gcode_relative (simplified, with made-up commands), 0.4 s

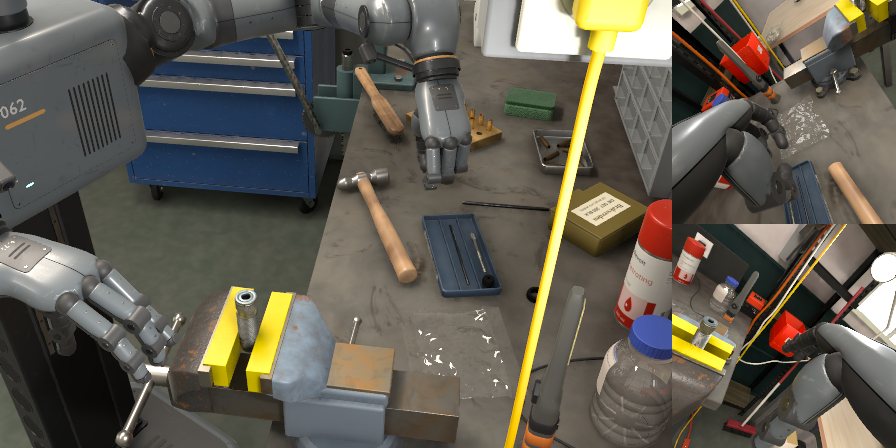R 498 -234 245, 32 10 -94, 90 26 34, 96, tips 17 -13 122, 29 106 123, 6 107 125, -18 107 121. L 552 276 173, -1 -1 -100, -74 68 0, 8, tips 17 -29 107, 25 -64 109, 6 -44 75, -13 -40 67. Camera 936 -483 728, -47 65 -60, 81 58 0

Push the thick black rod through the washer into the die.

T2 G91 G1 X3.7 Y88.8 Z-34.4 A-0.2 B-0.5 C2.3 S8.4
